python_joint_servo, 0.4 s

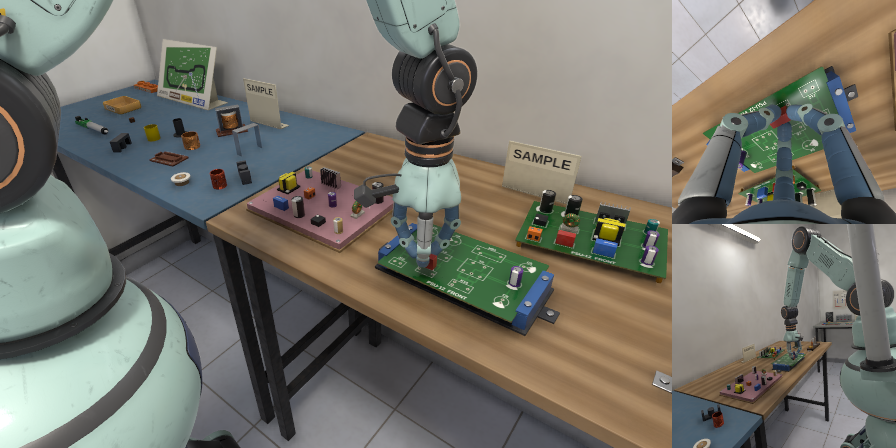R joints 12 32 118 4 22 -57, 398 -92 65, 0 0 -100, 75 66 0, 10, tips 0 -13 148, 11 6 148, -12 8 147. Torso joints 275. Base. Camera -7 -439 467, 49 67 -55, 78 -62 -6
arm.servo_j([0.212, 0.564, 2.059, 0.077, 0.388, -1.002])
arm.gripper.move(0.010)
arm.move_thumb(0.000, -0.013, 0.148)
arm.move_index(0.011, 0.006, 0.148)
arm.move_middle(-0.012, 0.008, 0.147)
torso.move(0.275)
base.move(0.000, 0.000, 0.000)

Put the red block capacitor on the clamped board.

arm.servo_j([0.209, 0.585, 2.051, 0.069, 0.383, -0.975])
arm.gripper.move(0.000)
arm.move_thumb(0.000, -0.006, 0.145)
arm.move_index(0.004, 0.001, 0.144)
arm.move_middle(-0.006, 0.004, 0.145)
